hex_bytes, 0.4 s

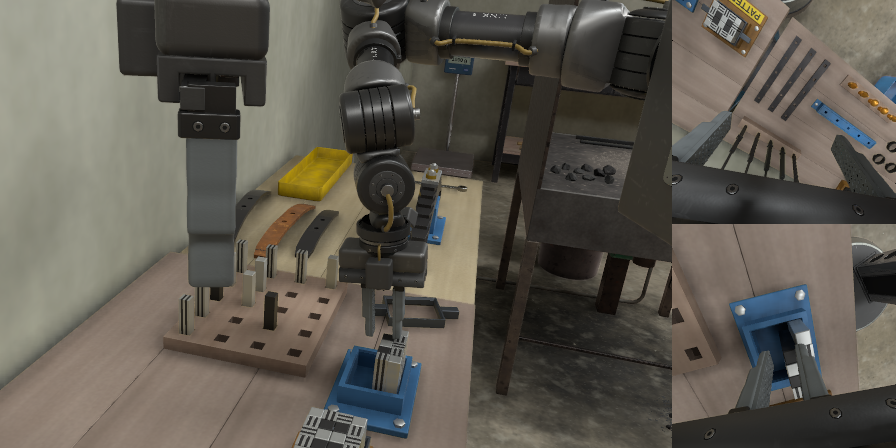R 99 443 759, 10 99 -2, 97 -11 -23, 26. L -59 131 333, 0 100 0, 16 0 -99, 110. Base. Camera 537, 3 36 93, 100 -8 0

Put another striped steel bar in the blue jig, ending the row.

80673F74080F819693C3A800800800800800800000800800800
